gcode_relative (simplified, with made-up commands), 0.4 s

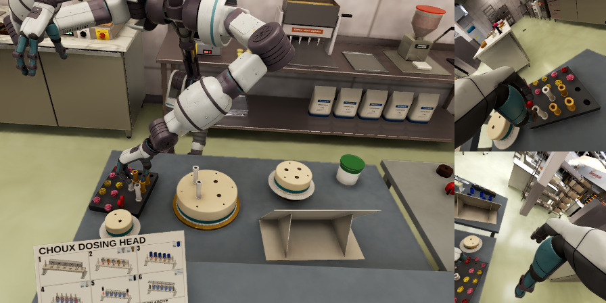R 678 -149 553, 0 0 -100, 100 0 0, 119, tips 21 -14 152, 30 130 154, 6 130 155. L 653 118 147, -1 1 -100, -34 94 1, 28, tips 21 -34 153, 30 -82 154, 6 -82 155. Base. Camera 1443 705 1021, -76 -23 -61, -35 93 8

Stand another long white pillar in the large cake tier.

T2 G91 G1 X0.2 Y-0.9 Z-16.5
